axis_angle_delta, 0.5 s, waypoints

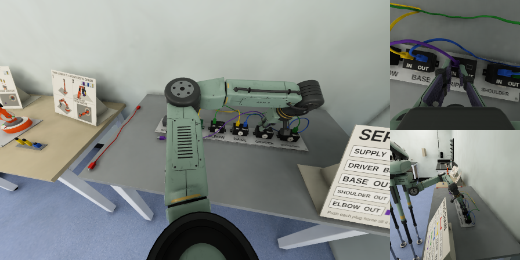R 736 -256 78, 45 7 -89, 12 -99 -1, 15. Base. Camera 237 10 502, 71 9 -70, 12 -99 0

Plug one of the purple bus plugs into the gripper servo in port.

position: 0.1 0.2 -1.5; rotation: -0.02 0.09 -1.00 6.6; gripper: 0.6
base: 0.0 0.0 0.0
